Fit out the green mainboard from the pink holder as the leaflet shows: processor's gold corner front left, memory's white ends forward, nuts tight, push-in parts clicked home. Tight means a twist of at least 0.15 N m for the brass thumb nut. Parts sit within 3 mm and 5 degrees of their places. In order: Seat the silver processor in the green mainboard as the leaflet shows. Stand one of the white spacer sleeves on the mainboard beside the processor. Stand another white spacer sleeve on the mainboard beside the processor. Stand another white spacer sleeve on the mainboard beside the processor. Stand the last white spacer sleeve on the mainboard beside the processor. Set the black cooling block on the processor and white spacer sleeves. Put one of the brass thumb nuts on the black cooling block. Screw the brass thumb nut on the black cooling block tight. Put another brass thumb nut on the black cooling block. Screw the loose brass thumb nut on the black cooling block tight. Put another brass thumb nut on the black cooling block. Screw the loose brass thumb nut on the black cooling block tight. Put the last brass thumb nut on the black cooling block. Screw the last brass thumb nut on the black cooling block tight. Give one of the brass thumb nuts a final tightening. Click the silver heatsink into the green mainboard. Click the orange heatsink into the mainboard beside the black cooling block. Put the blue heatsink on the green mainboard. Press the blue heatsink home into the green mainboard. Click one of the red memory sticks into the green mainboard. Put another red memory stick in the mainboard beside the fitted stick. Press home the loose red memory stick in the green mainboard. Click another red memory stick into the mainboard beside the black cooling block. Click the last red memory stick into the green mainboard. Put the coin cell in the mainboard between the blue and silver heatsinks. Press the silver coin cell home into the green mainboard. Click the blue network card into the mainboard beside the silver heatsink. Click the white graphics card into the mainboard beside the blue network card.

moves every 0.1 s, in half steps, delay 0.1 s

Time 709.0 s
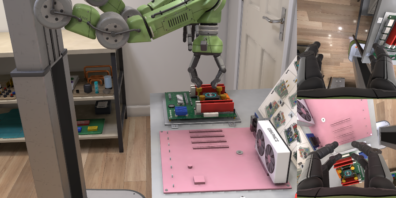C524 R540608504494598483406500534027t518476647i518519647m482520647r482480647e469562503 L544607632500600500506500400126t518574647i518426647m482426647r482574647e476572608

R525538409506536497500t500502500i500498500m500498500r500502500
R543536414503536497500t500503499i500497499m500497499r500503499
R553536419503536497500t500513496i500486494m500486494r500514494
R558542428503534494500t500501501i500503501m500503501r500498501
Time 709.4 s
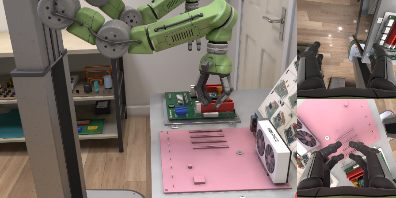C524 R545615488492599489416499554017t518481646i518514646m482514646r482485646e474565499 L544607632500600500506500400126t518574647i518426647m482426647r482574647e476572608

R555552433503532494500t500497502
R545564448503526494500
R534570460502522493500
R519568477500514494500
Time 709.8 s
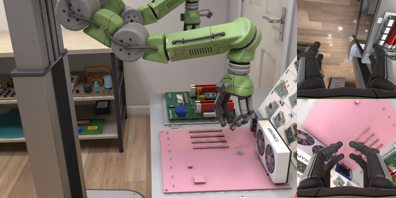C524 R556626474491599494430499572016t518483647i518515646m482516646r482485646e486566493 L544607632500600500506500400126t518574647i518426647m482426647r482574647e476572608

R509560489r500499500
R501544499500502497500
R499528501
R499512501
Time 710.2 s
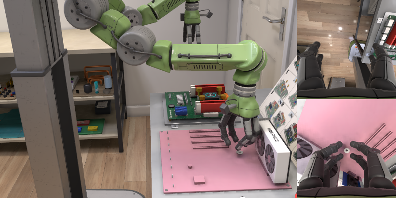C524 R559638470492600495435499576018t518483647i518517647m482517647r482483646e489568491 L544607632500600500506500400126t518574647i518426647m482426647r482574647e476572608

hold
R499500501
hold
hold
hold
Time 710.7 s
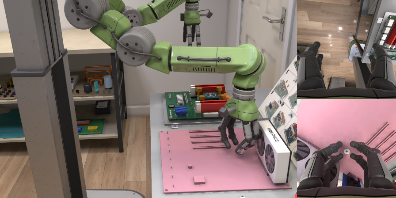C524 R559640471493600495435500576018t518483647i518517647m482517647r482483646e489568491 L544607632500600500506500400126t518574647i518426647m482426647r482574647e476572608

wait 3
R497512500
R496522501499500499500
R496524501
R499518501
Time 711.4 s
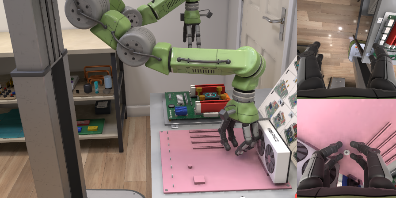C524 R559643471493600494436500576018t518483647i518517647m482517647r482483646e489569491 L544607632500600500506500400126t518574647i518426647m482426647r482574647e476572608

R500508500
hold
hold
R497500500t500503500i500497500m500497500r500503500
Rt500506500i500495500m500495500r500505500
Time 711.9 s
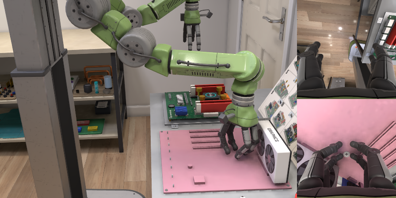C524 R559645471494600494435500576018t518483647i518517647m482517647r482483646e489569491 L544607632500600500506500400126t518574647i518426647m482426647r482574647e476572608

Ri500495500
Rt500506500i500495500m500495500r500505500
Rt500506500i500495500m500499500r500501500
Rt500506500i500495500m500501500r500499500
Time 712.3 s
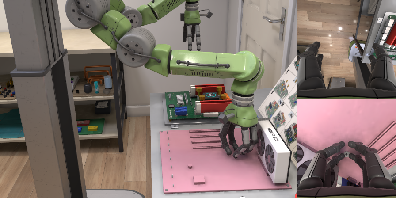C524 R559645471494600494435501576003t518491647i518510647m482513647r482487647e489569491 L544607632500600500506500400126t518574647i518426647m482426647r482574647e476572608

Rt500505500i500495500m500501500
Rt500502499i500498499m500497499r500504499
Rt500507496i500490495m500488496r500512496
Rt500504498i500494497m500493498r500508498
hold
Rr500506498
hold
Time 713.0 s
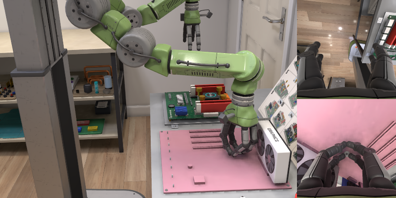C524 R559645471494600494435501576000t518495647i518507646m482512647r482489646e489569491 L544607632500600500506500400126t518574647i518426647m482426647r482574647e476572608

R497498500
R497488500
R497480500t500503498i500496498
R499482499
R497492500
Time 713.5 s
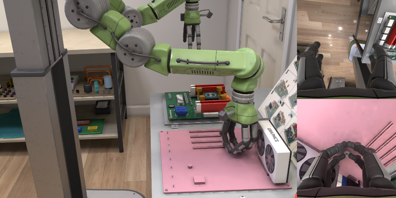C524 R559643471494600494435501576000t518495646i518507646m482512647r482489647e488569491 L544607632500600500506500400126t518574647i518426647m482426647r482574647e476572608

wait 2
Rt500502499
R494492505
R489478515
R477472537
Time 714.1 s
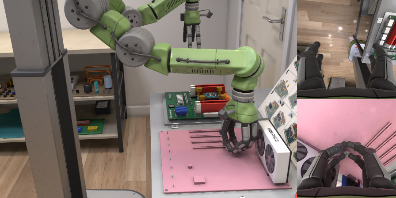C524 R559641471494600494435500576000t518494646i518507646m482512647r482489647e487570492 L544607632500600500506500400126t518574647i518426647m482426647r482574647e476572608

R459476565
R444484587
R438486598
R438488601
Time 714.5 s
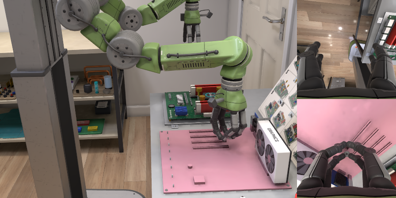C524 R550637485494600494435501576000t518494646i518507646m482512647r482489647e475573498 L544607632500600500506500400126t518574647i518426647m482426647r482574647e476572608

R438490601
R438490601
R438490601
R438490601
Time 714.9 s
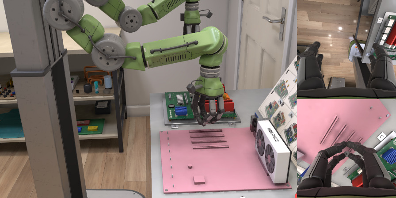C524 R540635504494600493435501576000t518494646i518507646m482512647r482489647e466575502 L544607632500600500506500400126t518574647i518426647m482426647r482574647e476572608

R438490601
R438490601
R438488601
R438492598i500497499
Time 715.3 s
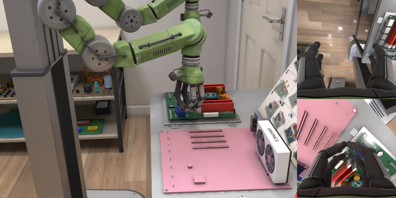C524 R527632524494600493435502576000t518494646i518507646m482512647r482489647e458576504 L544607632500600500506500400126t518574647i518426647m482426647r482574647e476572608

R441496595
R447510581503500503500
R462524562
R476532539
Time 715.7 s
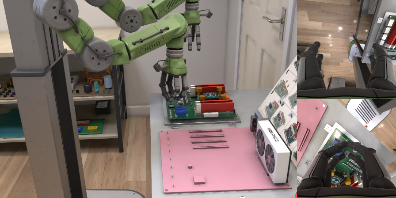C524 R516632544494600493435501576000t518494646i518507646m482512647r482489647e455577506 L544607632500600500506500400126t518574647i518426647m482426647r482574647e476572608

R488530516
R494522503
hold
R499502499
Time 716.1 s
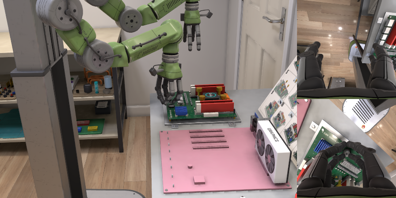C524 R513638549493600494435500576000t518494646i518507646m482512647r482489647e455579507 L544607632500600500506500400126t518574647i518426647m482426647r482574647e476572608

hold
hold
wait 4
R499508499
R499514499501500499500
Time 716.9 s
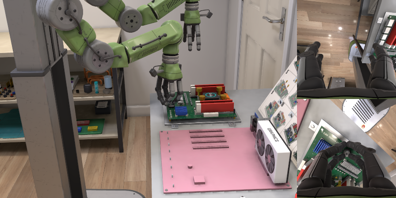C524 R513638549493600494435500576000t518494646i518507646m482512647r482489647e455579507 L544607632500600500506500400126t518574647i518426647m482426647r482574647e476572608

R499512499
Ri500496498m500494498
hold
hold
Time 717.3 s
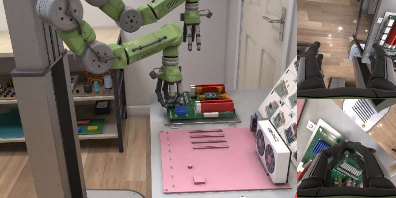C524 R513640549494600495435500576000t518494646i518507646m482512647r482489646e455579507 L544607632500600500506500400126t518574647i518426647m482426647r482574647e476572608

Rt500501499i500498499m500495498r500504498
Rt500496500i500503500m500498499r500501499
Rt500490500i500508501m500503500r500496500
Rt500490500i500509501m500504500r500495500
Rm500505501
Rm500503500
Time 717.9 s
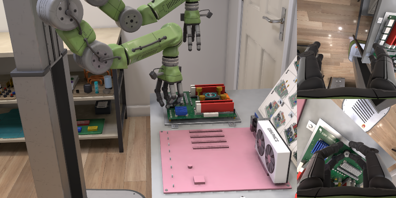C524 R513641549494600495435500576014t518485646i518515647m482514646r482486646e455579507 L544607632500600500506500400126t518574647i518426647m482426647r482574647e476572608

R497492500m500502500
R497482500t500501501i500499500
R499480499i500499500m500499500
Rm500499500
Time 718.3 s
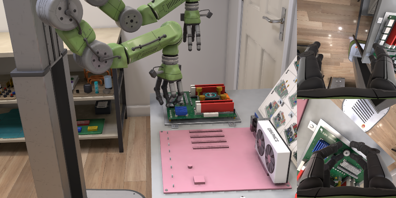C524 R513638549494600495435500576017t518484647i518516647m482517647r482484646e454579507 L544607632500600500506500400126t518574647i518426647m482426647r482574647e476572608

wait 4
R497498500
hold
hold
hold
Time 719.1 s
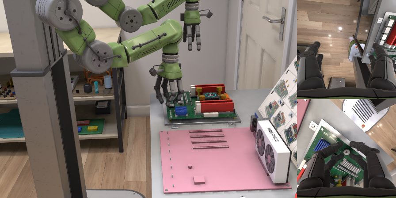C524 R513638549494600495435500576016t518484647i518516647m482516646r482484646e455579507 L544607632500600500506500400126t518574647i518426647m482426647r482574647e476572608

Rt500506500i500494500m500495500r500504500
hold
Rt500506500i500494500m500495500r500504500
Rt500506500i500494500m500495500r500504500
Rt500506500i500494500m500495500r500504500
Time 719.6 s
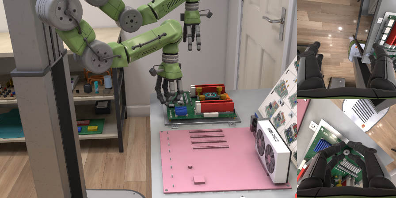C524 R513638549494600495435500576003t518491647i518510647m482511647r482488646e455579507 L544607632500600500506500400126t518574647i518426647m482426647r482574647e476572608

Rm500495500r500505500
R497504497m500496500r500505500
R494510497t500502499m500497500r500505500
R494516497t500505498i500493497m500496498r500503498
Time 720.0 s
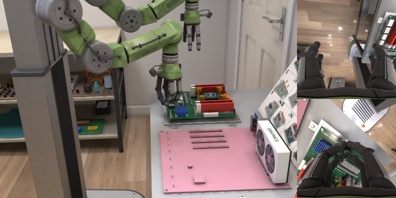C524 R513638549494600495435500576000t518494648i518507648m482506647r482492647e455579507 L544607632500600500506500400126t518574647i518426647m482426647r482574647e476572608

R496518498t500504498
R497518500
R497522497t500505497i500492496m500495498r500505498
R497524497i500492497r500505499
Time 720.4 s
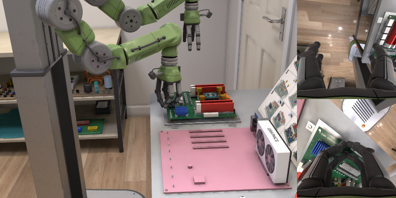C524 R512641549494600495435500576000t518495647i518507648m482505645r482492645e454579506 L543607632500600500506500400126t518574647i518426647m482426647r482574647e476572608

Rt500505498i500492497
Ri500493497
Rt500504498
hold
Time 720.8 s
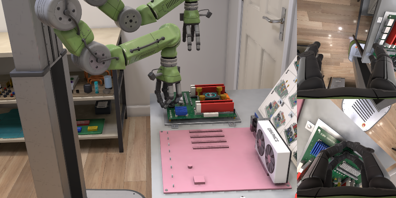C524 R512641549495600496435500576000t518495647i518506647m482505645r482493645e454580506 L543607632500600500506500400126t518574647i518426647m482426647r482574647e476572608

hold
R499510496i500494497
R499498496t500504498
R497492497r500504499
R497486497
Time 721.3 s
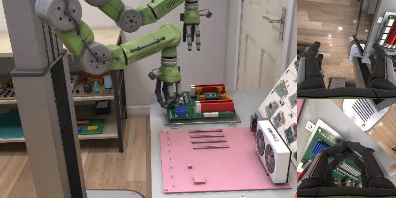C524 R513640549494600495435500576000t518494647i518506647m482506646r482493646e454580506 L544607632500600500506500400126t518574647i518426647m482426647r482574647e476572608

Rt500503498
Rm500496498
hold
Ri500495497
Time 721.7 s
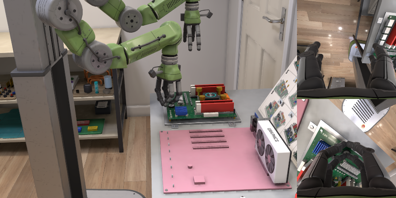C524 R512639549494600495435500576000t518494646i518506647m482506646r482493646e454579506 L544607632500600500506500400126t518574647i518426647m482426647r482574647e476572608

R500496500i500496498r500503499
R500488500t500498499i500501499m500501499r500499499
R499482499t500490500i500510500m500509500r500492500
R496486498t500485501i500515501m500514501r500487501
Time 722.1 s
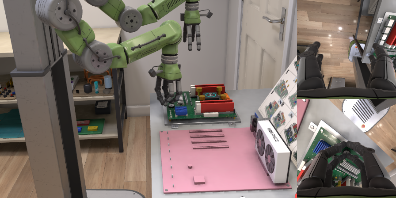C524 R513638549494600495435500576000t518493646i518507646m482506646r482492646e454579507 L544607632500600500506500400126t518574647i518426647m482426647r482574647e476572608

Rt500488501i500514501m500513501
Rt500494500i500508500
hold
Ri500501500m500501500
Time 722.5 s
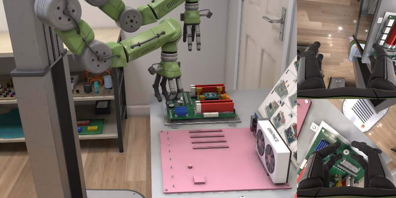C524 R512636549494600495435500576026t518479647i518521647m482519646r482480647e454579506 L544607632500600500506500400126t518574647i518426647m482426647r482574647e476572608

Ri500499500
Rt500501500
hold
Ri500499500
Rt500501500
hold
R500496497t500499500i500501500
R502482496
